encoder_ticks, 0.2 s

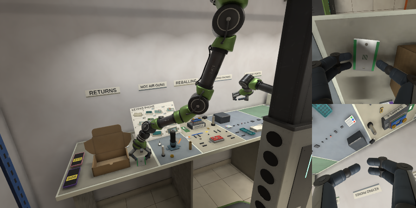R joints -15 -21 127 -43 -89 -43, 455 -222 1074, 72 0 -70, 26 93 26, 14, tips 0 -16 130, 12 15 130, -12 15 130. L joints 56 11 55 -34 -35 -127, 312 631 799, 0 0 -100, 6 100 0, 51, tips 0 35 131, 12 -34 133, -12 -34 133. Torso joints 813. Base. Camera -504 688 1411, 94 -21 -28, -24 -97 -7
1873,1808,3492,1563,1032,1554,14,0,-16,130,12,15,130,-12,15,130,2688,2174,2678,1661,1648,601,51,0,35,131,12,-34,133,-12,-34,133,813,0,0,2048

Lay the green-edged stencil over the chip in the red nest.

1873,1808,3492,1563,1032,1554,14,0,-16,129,12,15,130,-12,16,131,2688,2193,2622,1629,1678,639,51,0,35,131,12,-34,133,-12,-34,133,813,0,0,2048
